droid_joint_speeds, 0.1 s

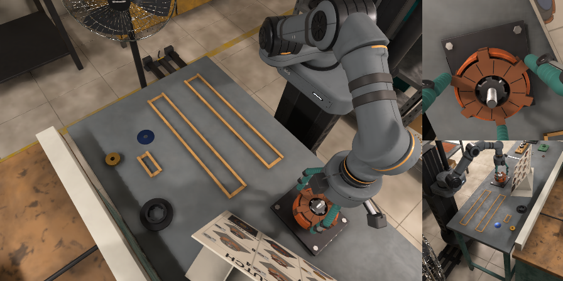R joints 19 -80 41 71 -23 80 99, 421 339 78, 0 0 -100, 87 49 0, 110. Torso joints 707. Base. Camera 787 338 752, -34 -39 -85, -79 62 3

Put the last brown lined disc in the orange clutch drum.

[0.05, -0.05, 0.07, 0.04, 0.05, -0.14, 0.05, 0.21, 0.000, 0.000, 0.000, 0.00]
